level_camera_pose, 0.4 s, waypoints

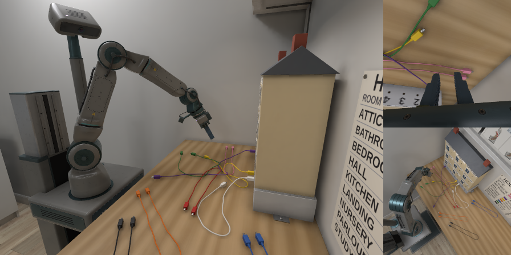R 90 290 900, 48 88 5, -11 0 99, 23. Base. Camera 1268, 0 26 96, 100 2 0
R523573475548588505489500599023 B500500500

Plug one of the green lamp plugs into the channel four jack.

R505573476535590526442499582023
